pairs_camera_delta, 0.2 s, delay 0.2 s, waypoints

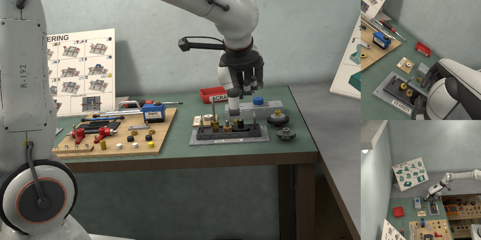R 137 -21 987, 12 93 36, 13 -37 92, 18, tips 23 36 155, 25 90 156, 9 62 104, -14 57 93, -30 56 84. Base. Camera 400, -11 -93 -34

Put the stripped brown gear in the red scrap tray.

position x=-14 y=+16 z=+14 rotation rx=+0.1 ry=-0.1 rz=+0.1 grip=-4 thumb thumb_x=+1 thumb_y=+5 thumb_z=-1 index index_x=+0 index_y=+1 index_z=+1 middle middle_x=+0 middle_y=+0 middle_z=+0 ring ring_x=+0 ring_y=+0 ring_z=+1 little little_x=+0 little_y=+0 little_z=+1
